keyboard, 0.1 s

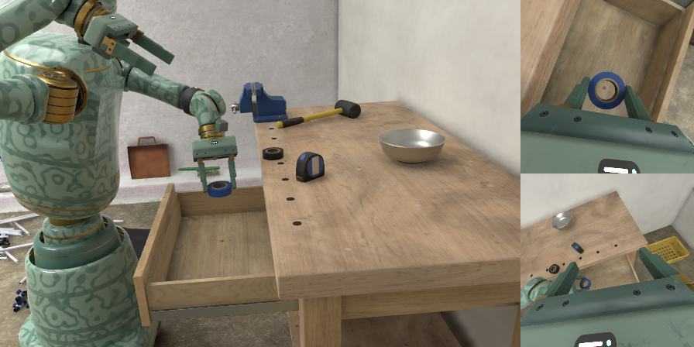R -196 99 853, 81 59 -6, -9 2 -100, 110. L -128 434 1042, 10 86 -50, -98 0 -20, 61. Camera 590, -2 36 93, 100 6 0

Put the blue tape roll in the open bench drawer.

L> f24 x10
